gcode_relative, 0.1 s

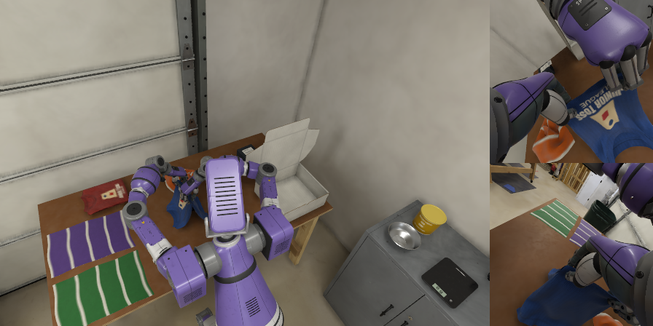R 481 -11 197, -1 -1 -100, 1 100 -1, 2, tips 16 41 123, 22 59 126, 5 59 126, -13 54 122. L 601 -4 196, 0 0 -100, 1 100 0, 2, tips 15 -43 121, 16 -60 125, 4 -59 125, -13 -55 122. Base. Camera -402 301 1390, 58 -41 -70, -51 -86 8

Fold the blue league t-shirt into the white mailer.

T1 G91 G1 X-2.4 Y0.0 Z10.3 A0.0 B0.0 C0.0 S0.0
T2 G91 G1 X-2.2 Y0.0 Z10.2 A0.0 B0.0 C0.0 S0.0
